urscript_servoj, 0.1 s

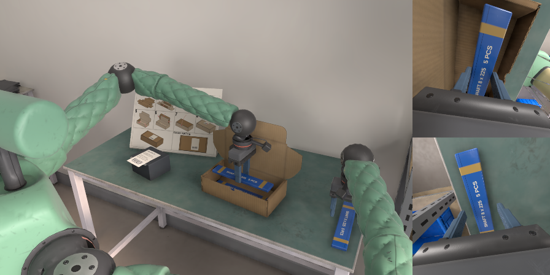R joints 89 52 -86 91 -91 93 18, 855 -362 41, 0 0 -100, -36 93 0, 70. L joints 110 25 -107 102 106 -78 -4, 736 -23 85, 0 0 -100, -98 -22 0, 44. Torso joints 462. Camera -15 -739 770, 57 69 -45, 76 -65 -4
servoj([1.5560, 0.9030, -1.4998, 1.5825, -1.5848, 1.6215, 0.3113]) # right
rq_move(94) # right
servoj([1.9198, 0.4329, -1.8751, 1.7866, 1.8436, -1.3595, -0.0705]) # left
rq_move(154) # left
set_torso([0.462])

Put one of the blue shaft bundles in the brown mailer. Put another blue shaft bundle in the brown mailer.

servoj([1.5346, 0.9060, -1.5079, 1.5866, -1.5996, 1.5956, 0.3120]) # right
servoj([1.8898, 0.4269, -1.9062, 1.7924, 1.8074, -1.3181, -0.0597]) # left
rq_move(177) # left
